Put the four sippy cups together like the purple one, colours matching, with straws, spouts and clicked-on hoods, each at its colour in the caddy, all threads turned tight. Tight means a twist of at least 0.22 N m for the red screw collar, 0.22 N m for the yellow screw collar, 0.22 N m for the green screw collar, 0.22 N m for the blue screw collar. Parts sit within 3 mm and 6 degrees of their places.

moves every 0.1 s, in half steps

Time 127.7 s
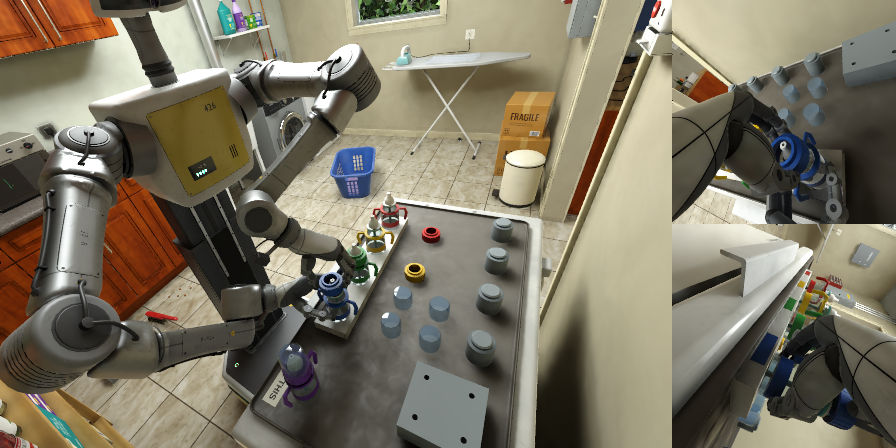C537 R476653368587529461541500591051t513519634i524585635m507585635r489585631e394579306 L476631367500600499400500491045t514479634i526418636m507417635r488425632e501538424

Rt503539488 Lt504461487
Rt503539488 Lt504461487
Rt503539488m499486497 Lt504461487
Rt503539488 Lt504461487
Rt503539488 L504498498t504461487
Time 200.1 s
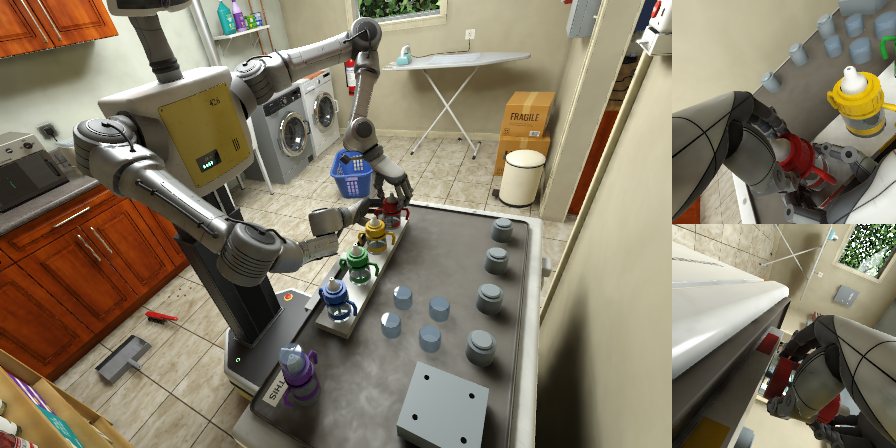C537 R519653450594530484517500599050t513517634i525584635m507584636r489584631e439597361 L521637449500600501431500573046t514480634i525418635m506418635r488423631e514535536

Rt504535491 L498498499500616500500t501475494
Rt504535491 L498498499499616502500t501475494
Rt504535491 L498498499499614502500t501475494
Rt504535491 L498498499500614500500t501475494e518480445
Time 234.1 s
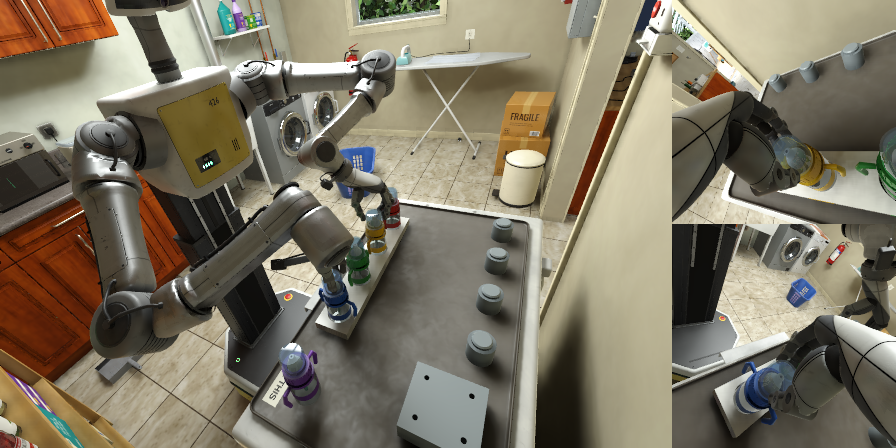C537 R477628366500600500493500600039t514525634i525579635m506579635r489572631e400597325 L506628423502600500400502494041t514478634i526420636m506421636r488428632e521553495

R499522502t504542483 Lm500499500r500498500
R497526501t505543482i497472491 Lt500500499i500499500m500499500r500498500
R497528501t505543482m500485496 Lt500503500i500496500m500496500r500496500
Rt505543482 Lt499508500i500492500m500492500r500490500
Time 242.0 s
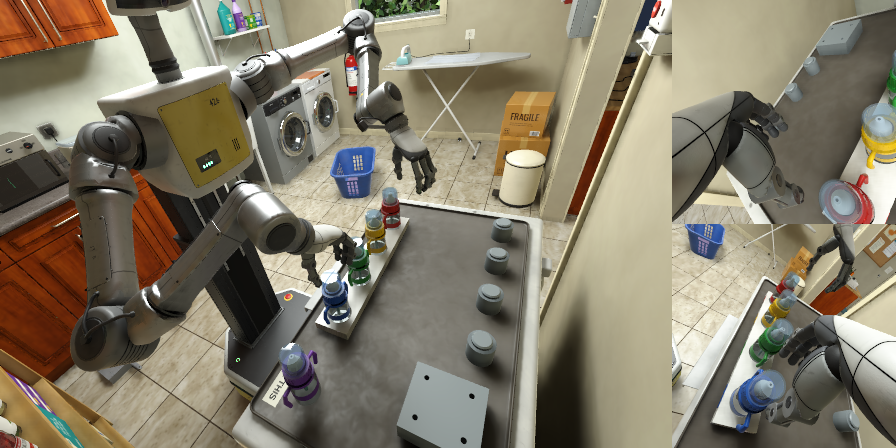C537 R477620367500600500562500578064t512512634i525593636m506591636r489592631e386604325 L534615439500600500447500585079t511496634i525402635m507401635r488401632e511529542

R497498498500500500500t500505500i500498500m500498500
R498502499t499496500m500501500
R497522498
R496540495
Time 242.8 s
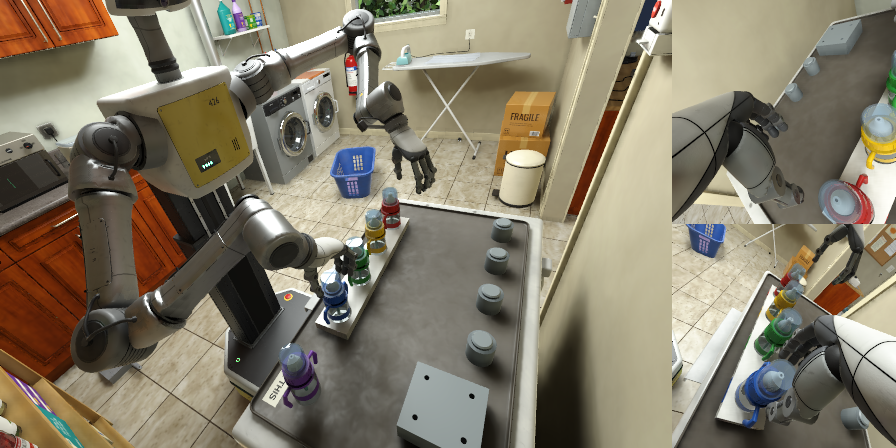C537 R476627366500600500562500578063t512512634i525591636m506591636r489592631e383607326 L533615439500600500447500585079t511496634i525402635m507401635r488401632e511529542

R499498502
Rt501503500i500497500m500496500r500496500
Rt501507500i500494500m500493500r500493500
Rt502510500i500491500m500490500r500490500
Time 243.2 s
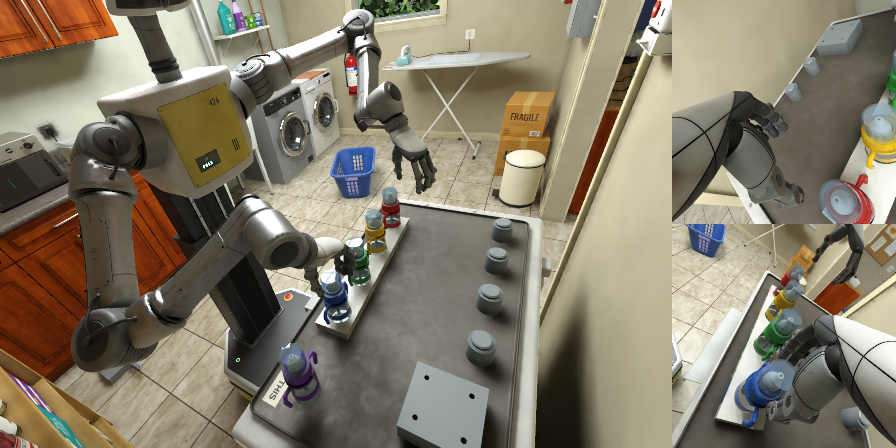C537 R476627366500600500562500578057t513514634i525588636m506587636r489588631e383607326 L533615439500600500447500585079t511496634i525402635m507401635r488401632e511529542

Rt502511500i500490500m500489500r500490500
Rt502510500i500489500m500489500r500489500
Rt501504500i500498499m500499499r500495500
Rt501515497i499492498m500496498r500497500
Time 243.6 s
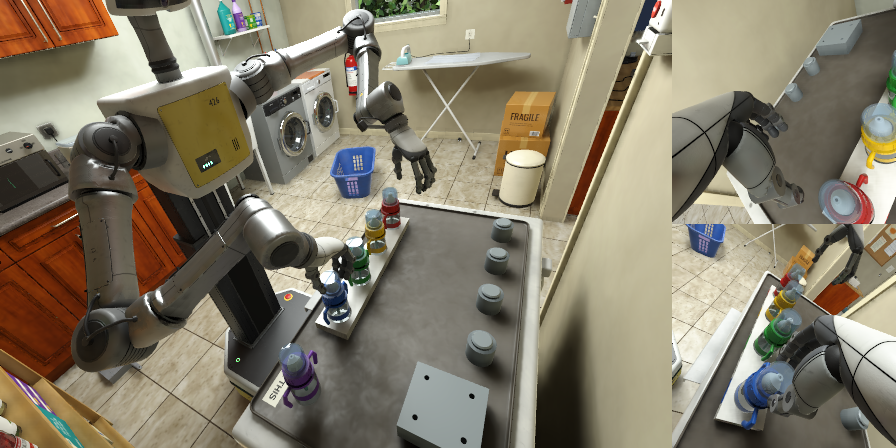C537 R476627366500600500562500578042t514521635i525580636m506578636r489575631e383607326 L533615439500600500447500585079t511496634i525402635m507401635r488401632e511529542

Rt503533490i498483496m500491497
R497498501t505544482i498474492m500486495
Rt504542483m500485495
Rt505542483i497470491m500482495r500497500
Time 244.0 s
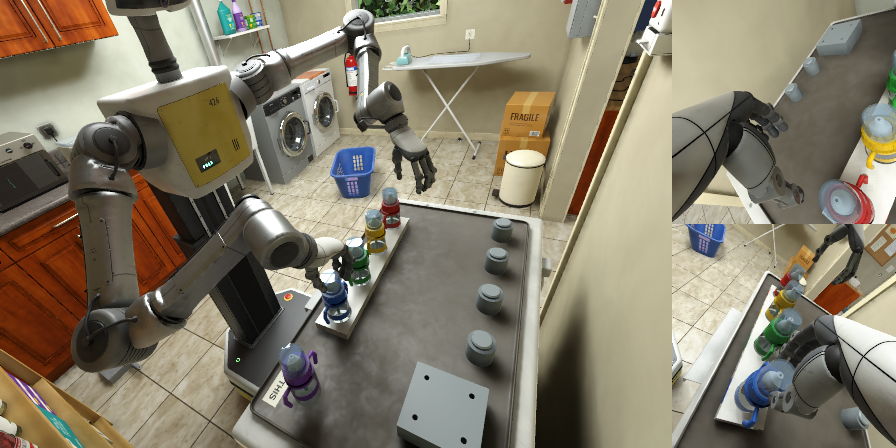C537 R476627366500600500562500578039t514525634i526581635m506580635r489575631e383607326 L533615439500600500447500585079t511496634i525402635m507401635r488401632e511529542

Rt504542483
Rt504542483
Rt505542482
Rt505543482
Rt505543482
Rt504542482
Rt504542482
R497502501t504542482
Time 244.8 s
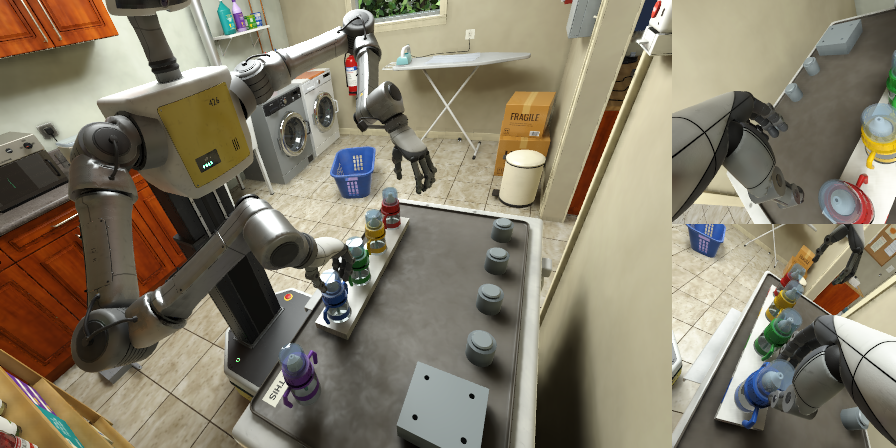C537 R476627366500600500562500578039t514525634i525580635m507579636r489572631e383607326 L533615439500600500447500585079t511496634i525402635m507401635r488401632e511529542

R497508501t504542482
R497514501t504542482
R497520501t504542483
R496522500501498503500t504542483
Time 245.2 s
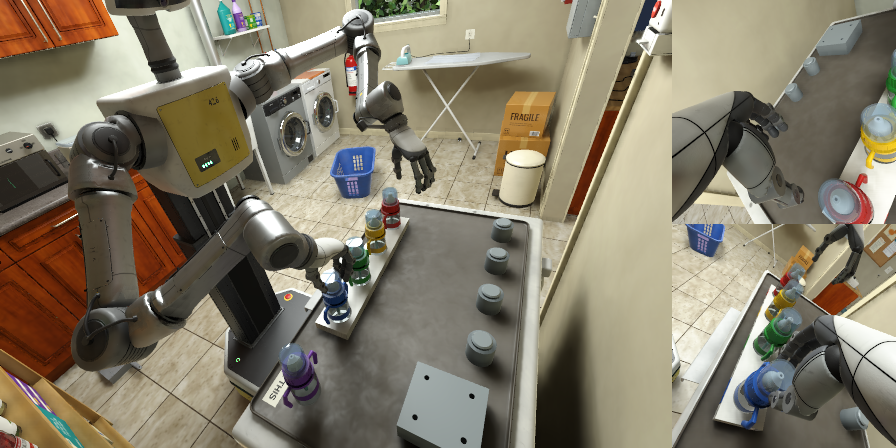C537 R477628366501600500562499578038t514525633i525580635m506579636r489572631e383607326 L533614439500600500447500585079t511496634i525402635m507401635r488401632e511529542

R496524500t505543483i497472492m500484495
Rt505543483
Rt505543482
R496516500t505543482
R496508500t505543482
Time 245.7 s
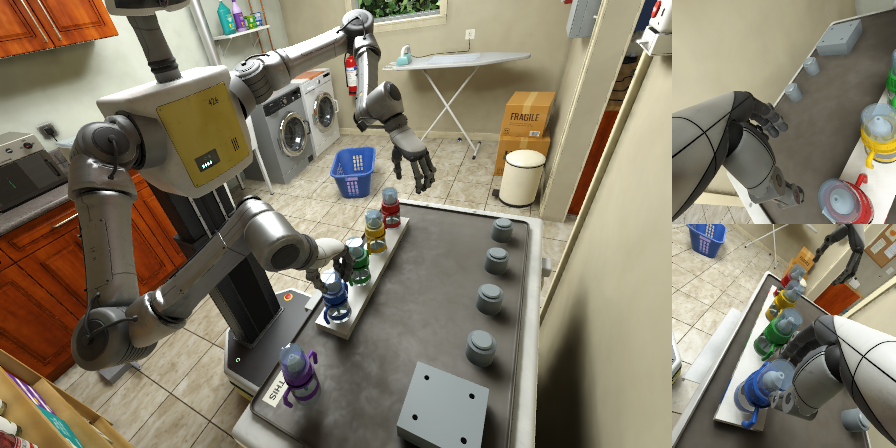C537 R477628366501600500561499579038t514525633i524580635m507579635r489572631e384607326 L533615439500600500447500585079t511496634i525402635m507401635r488401632e511529542

R497498501t505543482
R498486503500500500500t505543482
R498482503501498498500t505543482
R498490503t505543482i498471491
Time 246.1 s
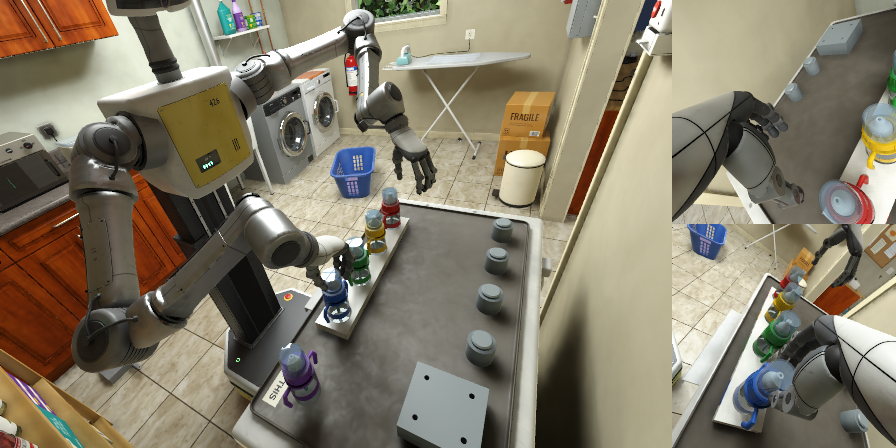C537 R477626366500600501561499579039t514525633i524580636m507579636r489572631e384606326 L534615439500600500447500585079t511496634i525402635m507401635r488401632e511529542

R497500501t505543482
R497502501t505543482
Rt505543482
Rt505543482
Rt505543482
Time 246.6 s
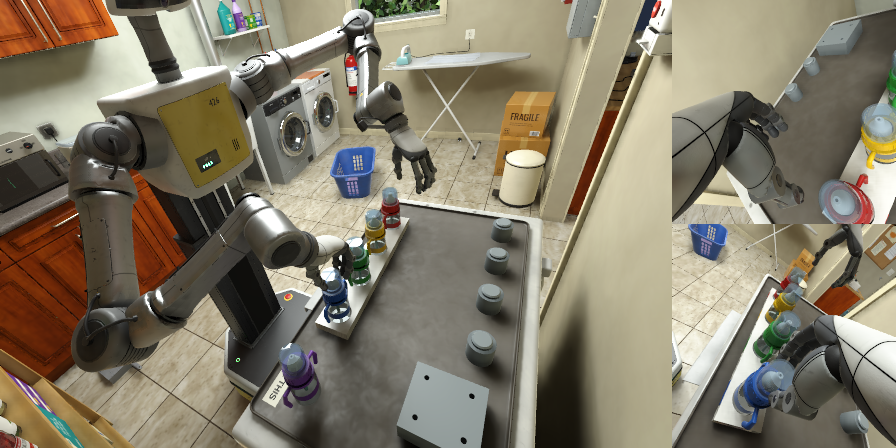C537 R477626366500600501561499579038t514525633i526580636m507579636r489572631e384606326 L534615439500600500447500585079t511496634i525402635m507401635r488401632e511529542

Rt505543482m499483494
R500498500t505543482
Rt505543482
R500498500t505543482
Rt505543482
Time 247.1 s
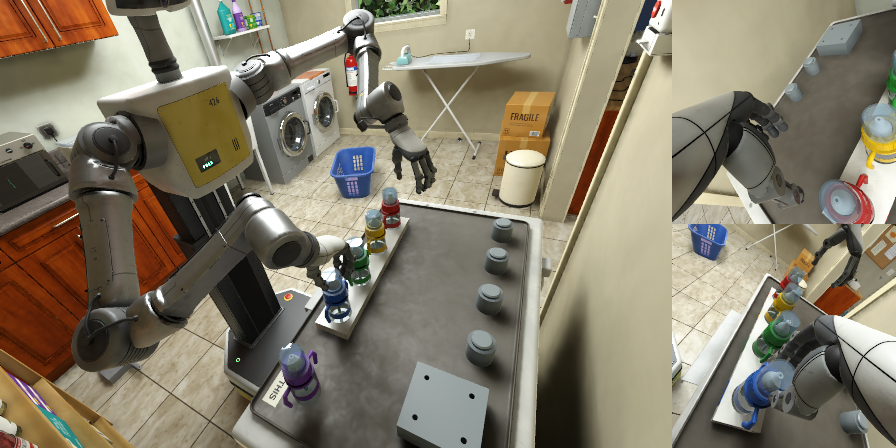C537 R477626366500600501561499579038t514525633i526580636m506579636r489572631e384606326 L534615439500600500447500585079t511496634i525402635m507401635r488401632e511529542

Rt505543482
Rt505543482
Rt505543482
R497500501t505543482
R499502502t505543482
R499502502t505543482
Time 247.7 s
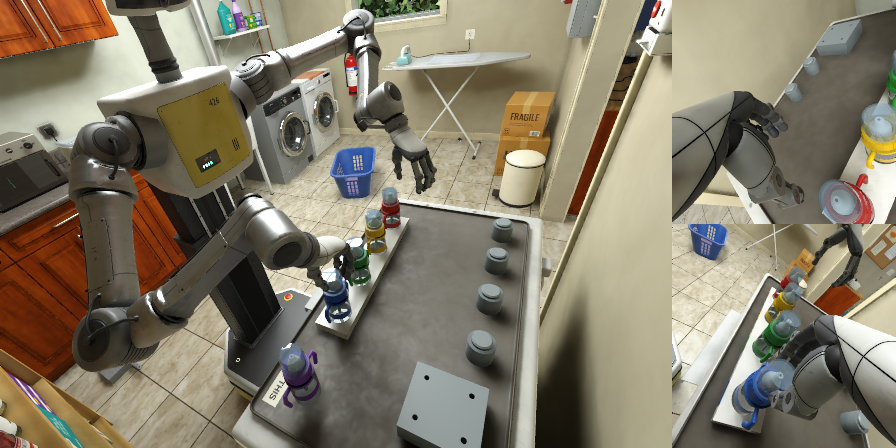C537 R477627366500600501561499579038t514525633i526580636m506579636r489572631e384606326 L533615439500600500447500585079t511496634i525402635m507401635r488401632e511529542

R497502501t504531490i497479495m500488497e503508507
R497504501t501509498i499494499m500496499
Rt500499500i501500500m500501500
R497502501i501501500r500501500
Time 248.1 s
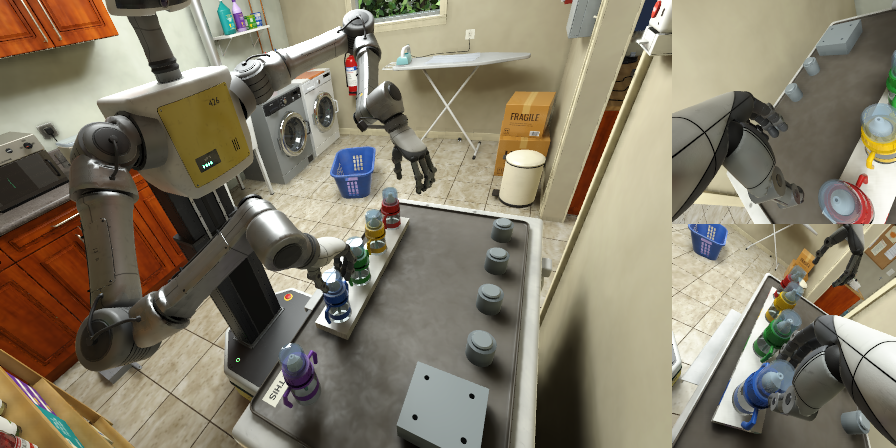C537 R477628366501600501561499579041t514523634i526581636m506580636r489572631e384608327 L533615439500600500447500585079t511496634i525402635m507401635r488401632e511529542

Ri500501500m500501500r500502500
Rt500501500i500501500m500501500r500502500
Rt500498500i500503500m500503500r500504500
Rt499493500i499507500m500507500r500509500
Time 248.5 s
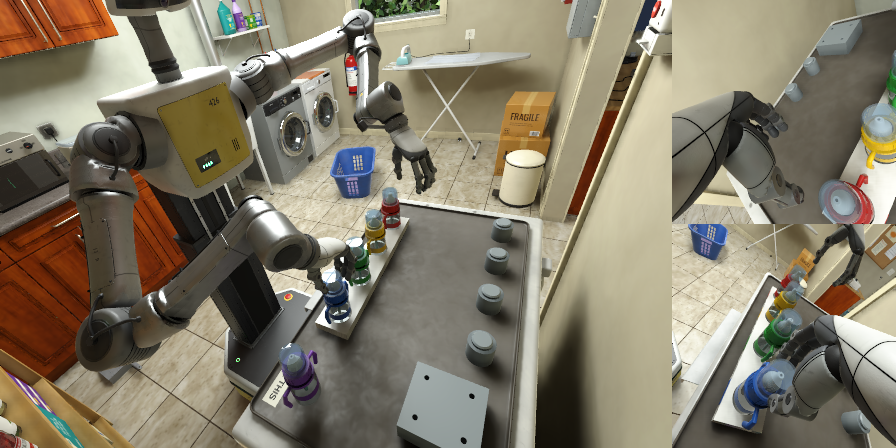C537 R477628366500600501561499579046t514521634i526584636m506583636r489576631e384608327 L534615439500600500447500585079t511496634i525402635m507401635r488401632e511529542

Rt498490500i499509500m500509500r500514500
Rt498490500i499509500m500509500r500514500
R499492502t499494500i500505499m500505499
R497474501t500498500i500501499m500501499
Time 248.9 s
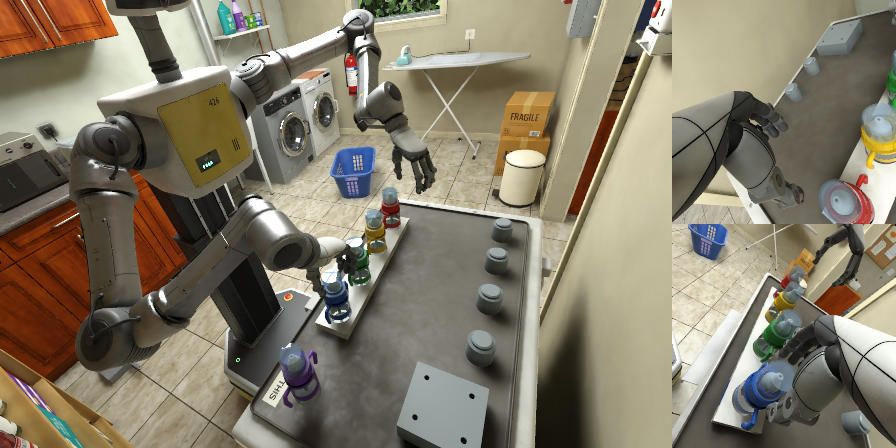C537 R477627366500600501561499579066t512510634i525593635m506592635r489591631e384608327 L533615439500600500447500585079t511496634i525402635m507401635r488401632e511529542

R499454494500504500500t500499500m501500500r500502500
R498442473500520500500t499496500i500503500m500504500r500505500
R499442448500540500500t499493500i500507501m500507500r500508500
R500462425500558500500i500505501
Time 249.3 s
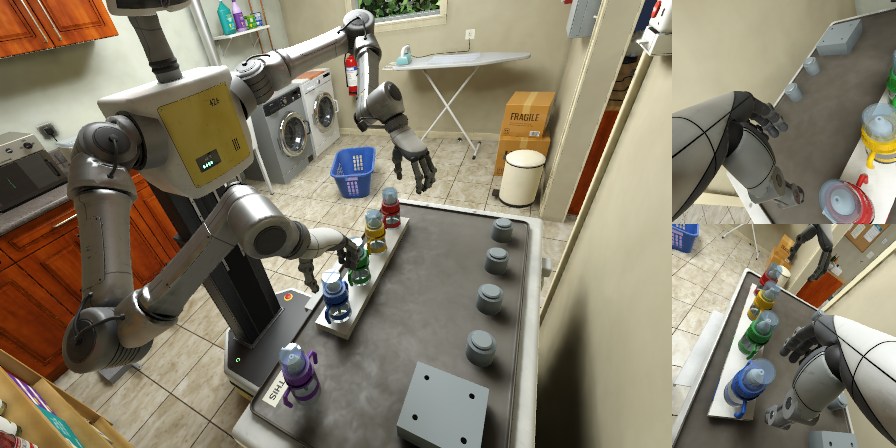C537 R478616359501600501575499566076t511505634i525598636m506597635r489598631e384603323 L534615439500600500447500585079t511496634i525402635m507401635r488401632e511529542

R501482411500570500500
R501494404500574500500e468512502
R500498408500572500500e479516508
R501498426499562502500
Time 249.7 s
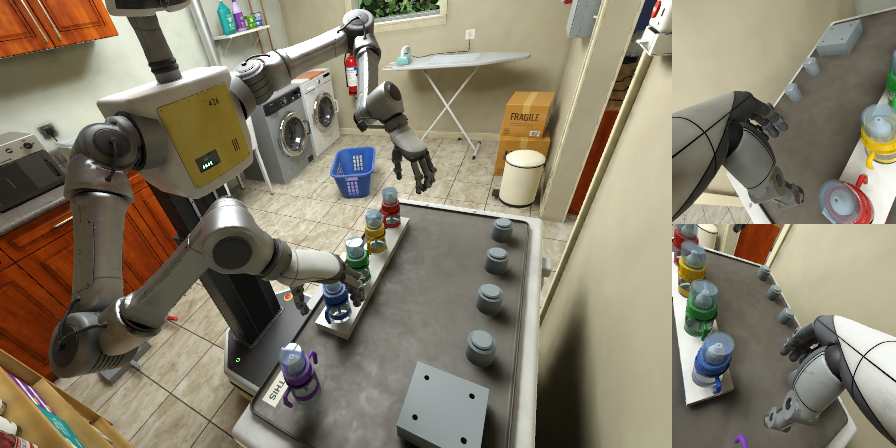C537 R478615340500600502598499520079t511503634i525599636m506599635r489599631e377604323 L533615439500600500447500585079t511496634i525402635m507401635r488401632e511529542

R501498449497548501500
R500500474497526501500
hold
hold
